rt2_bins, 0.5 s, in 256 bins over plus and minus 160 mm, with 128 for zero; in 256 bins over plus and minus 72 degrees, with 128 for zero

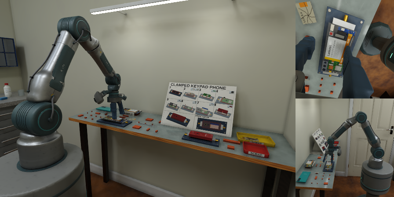R 519 9 46, -3 -4 -100, -100 1 3, 73. Base. Camera -332 -635 405, 88 42 -22, 43 -90 1

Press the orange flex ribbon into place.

0 128 131 113 130 126 128 14 128 128 128
